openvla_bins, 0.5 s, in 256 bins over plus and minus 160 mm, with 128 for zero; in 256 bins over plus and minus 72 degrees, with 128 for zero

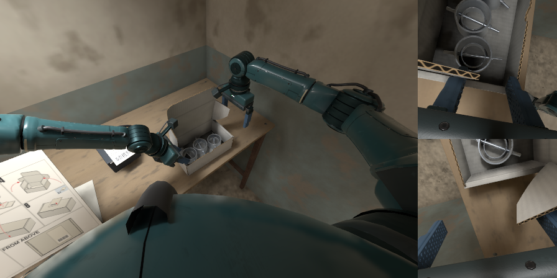R 103 -92 663, 2 64 77, -61 -60 51, 110. L -100 61 621, 41 29 86, 60 63 -50, 50. Base. Camera 614, 0 -63 -78

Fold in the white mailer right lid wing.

97 152 120 141 120 135 255 128 128 128 128 128 128 116 128 128 128
